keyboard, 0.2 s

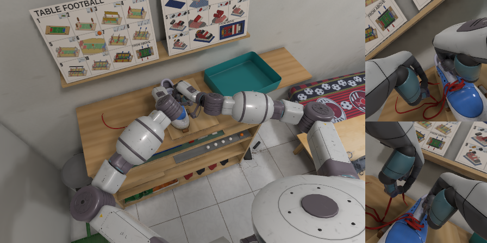R -40 921 752, -47 82 33, -49 -55 68, 0, tips 30 55 100, 26 60 154, 8 55 93. L -107 912 695, -12 97 23, 42 26 -87, 0, tips 23 -50 133, 28 -64 136, 9 -56 79. Base. Camera 1826, 0 84 54, 100 0 0

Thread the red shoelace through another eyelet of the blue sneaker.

L> d1 f1 w1
